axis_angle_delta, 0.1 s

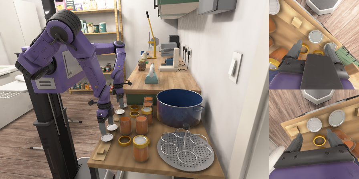R 350 -178 95, 0 0 -100, 15 99 0, 82. L 356 114 94, 1 0 -100, -43 90 0, 82. Base. Camera 612 -862 586, -14 92 -36, 99 13 -5

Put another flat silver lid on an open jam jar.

right position: -0.9 0.5 -1.8; rotation: 0.09 0.08 0.99 6.0
left position: -0.7 0.4 -1.5; rotation: 0.00 0.16 0.99 2.7
base: 0.0 0.0 0.0
